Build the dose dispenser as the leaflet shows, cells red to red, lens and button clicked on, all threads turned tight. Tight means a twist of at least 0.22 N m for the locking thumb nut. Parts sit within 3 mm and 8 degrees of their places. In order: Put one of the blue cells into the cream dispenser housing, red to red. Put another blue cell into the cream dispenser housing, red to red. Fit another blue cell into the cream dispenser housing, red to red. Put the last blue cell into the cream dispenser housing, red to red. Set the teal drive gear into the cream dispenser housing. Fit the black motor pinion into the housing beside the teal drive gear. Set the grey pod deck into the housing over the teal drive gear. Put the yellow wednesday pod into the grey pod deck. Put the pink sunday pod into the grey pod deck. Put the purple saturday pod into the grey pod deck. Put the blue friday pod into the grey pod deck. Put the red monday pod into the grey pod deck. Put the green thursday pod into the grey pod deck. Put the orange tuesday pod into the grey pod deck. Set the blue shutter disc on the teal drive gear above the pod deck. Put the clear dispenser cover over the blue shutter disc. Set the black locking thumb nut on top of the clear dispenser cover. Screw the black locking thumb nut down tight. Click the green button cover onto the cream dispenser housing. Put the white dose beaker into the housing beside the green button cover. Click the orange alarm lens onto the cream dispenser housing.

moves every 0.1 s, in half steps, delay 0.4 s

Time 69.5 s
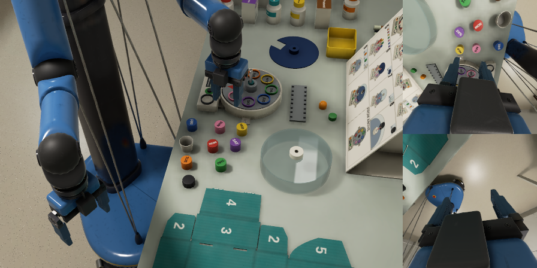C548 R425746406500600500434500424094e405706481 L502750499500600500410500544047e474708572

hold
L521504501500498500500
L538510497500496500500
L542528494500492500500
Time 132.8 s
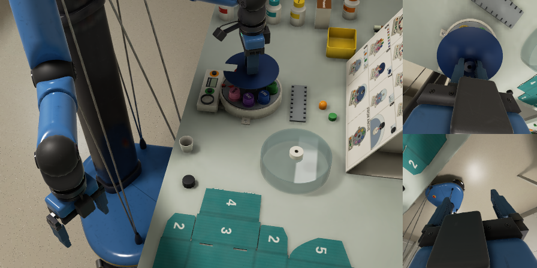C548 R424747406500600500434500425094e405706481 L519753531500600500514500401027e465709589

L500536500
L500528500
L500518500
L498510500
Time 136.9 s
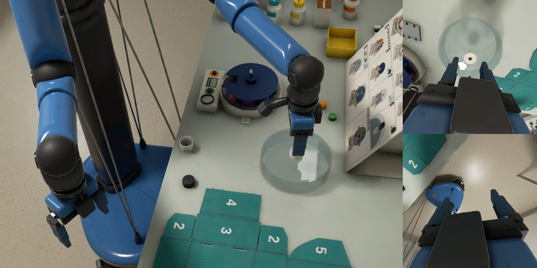C548 R424747406500600500434500425094e404706481 L543758467500600500498500400052e501687534

L502540500
L502532500
L500518502
L500504500
hold
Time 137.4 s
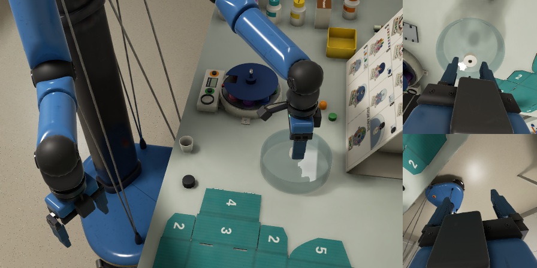C548 R424747406500600500434500425094e404706481 L544764467500600500498500400052e503685532

L500500500500500500473
hold
hold
hold
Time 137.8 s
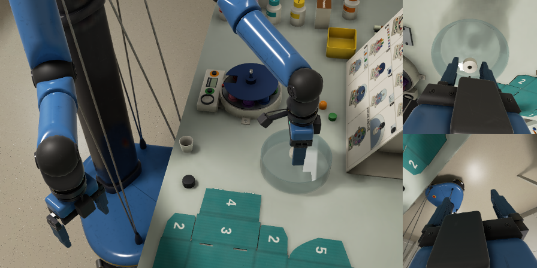C548 R424747406500600500434500425094e405706481 L544767467500600500498500400052e503684531

hold
hold
hold
L499500502500500500490
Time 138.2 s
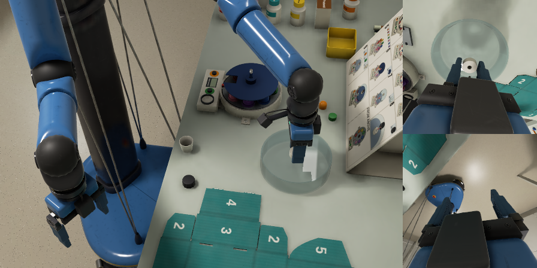C548 R424747406500600500434500425094e405706481 L544767467500600500498500400032e503684531

hold
hold
L500500500
hold
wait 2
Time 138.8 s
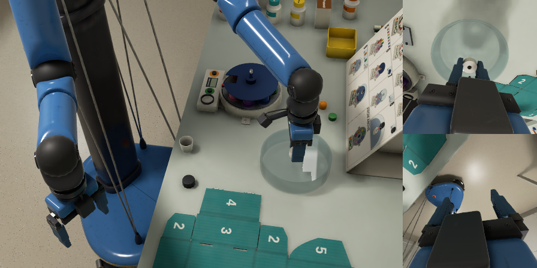C548 R424747406500600500434500425094e405706481 L544767467500600500498500400032e503684531

L500472500
L500440500
L500416500
L497404505
L492404520500502500500
L483416543
L473446570
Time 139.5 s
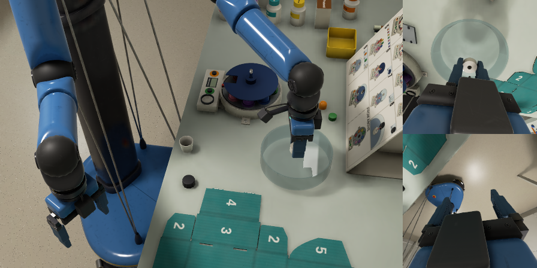C548 R424747406500600500434500425094e404706481 L544759467500600500498500400032e501687534

L468476590
L463492597500502500500
L462498599
L464496599495502497500
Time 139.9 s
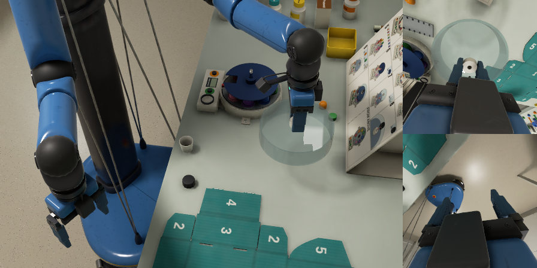C548 R424747406500600500434500425094e404706481 L541739474500600499497499400032e497694542

L465494595492502494500
L465494595492500494500
L465496595494500493500
L465502595499502496500
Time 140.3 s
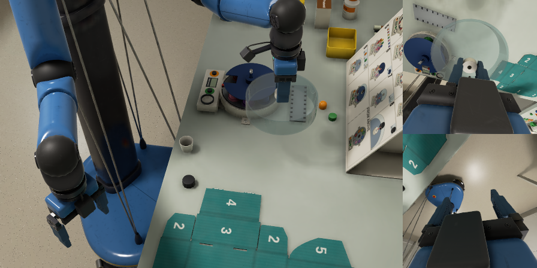C548 R424747406500600500434500425094e404706481 L533737495501600498496498400032e487704560

L466514590
L472536574508500506500
L479554552512500509500
L488556529510502508500
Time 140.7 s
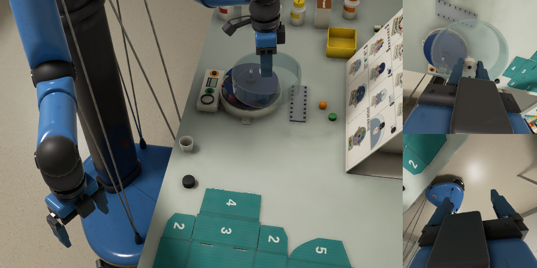C548 R424747406500600500434500425094e404706481 L526736516506600493495493400032e474709579

L495546514505502505500
L497524505
L498506500
hold
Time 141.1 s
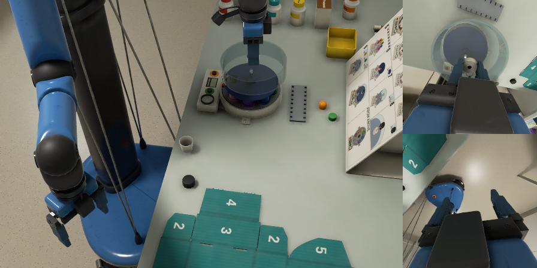C548 R424747406500600500434500425094e404706481 L520745531501600498494499400032e466709588

hold
L500504500
L502508500
L500510500
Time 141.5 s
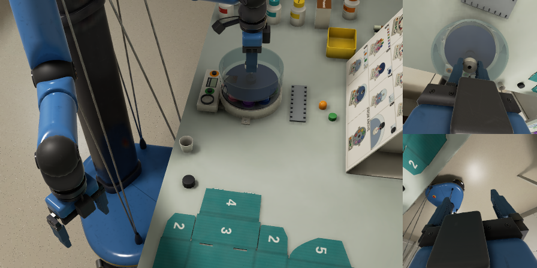C548 R424747406500600500434500425094e405706481 L519750531500600500494500400032e466709588

L500508500
L500508500
L500508500
L498514500
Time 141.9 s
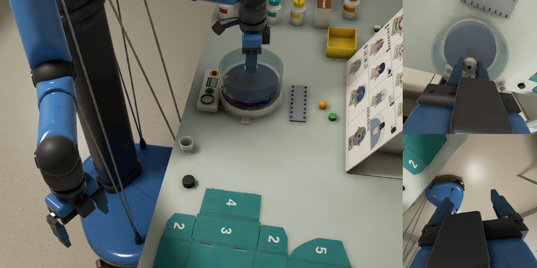C548 R424747406500600500434500425094e404706481 L520752531500600500494500400032e465709588

L498518500
L500518500
L500516500
L500510500
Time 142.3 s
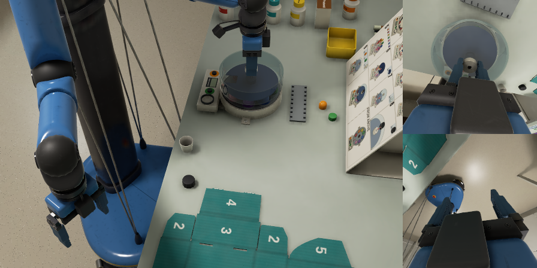C548 R424747406500600500434500425094e405706481 L520754531500600500494500400032e465709589

L500506500
hold
hold
hold
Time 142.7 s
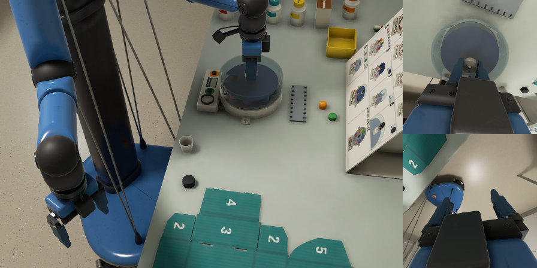C548 R424747406500600500434500425094e405706481 L520758531500600500494500400032e465709589

L500500500500500500513
hold
hold
hold
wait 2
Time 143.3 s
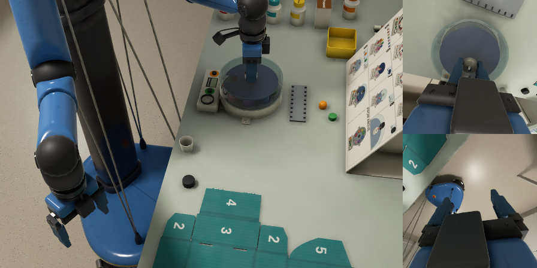C548 R424747406500600500434500425094e405706481 L520759531500600500494500400032e465709589

hold
hold
L498470500
L497442497
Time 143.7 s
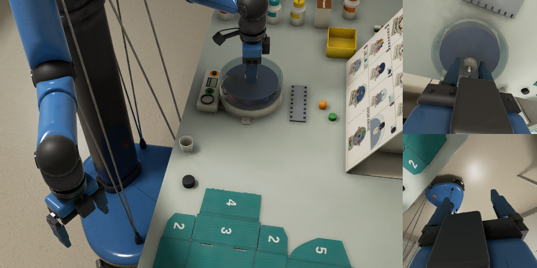C548 R424747406500600500434500425094e405706481 L520759531500600500494500400045e465709589

L486432477
L472438451500498500505
L459462430
L449484413
L446496408
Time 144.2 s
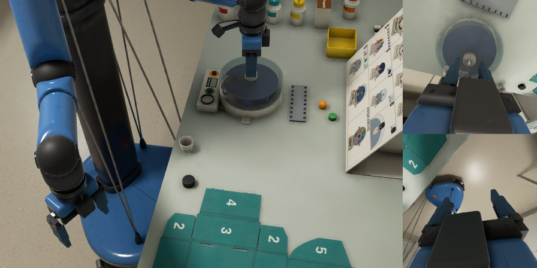C548 R424747406500600500434500425094e405706481 L518749529500600500494500400045e467709587

L445500406500498502500
L447502408
L447500408
L445500406498498500500
